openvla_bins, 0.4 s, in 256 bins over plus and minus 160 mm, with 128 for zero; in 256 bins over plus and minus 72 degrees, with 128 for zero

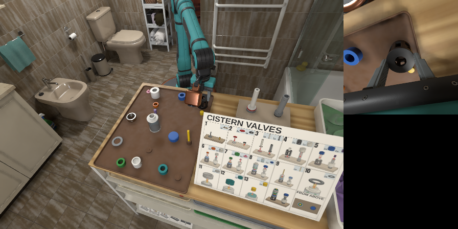R 159 -90 956, 11 66 75, 90 26 -36, 53. Base. Camera 737, -11 -66 -74

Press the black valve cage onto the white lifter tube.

127 114 112 128 127 127 100 128 128 128
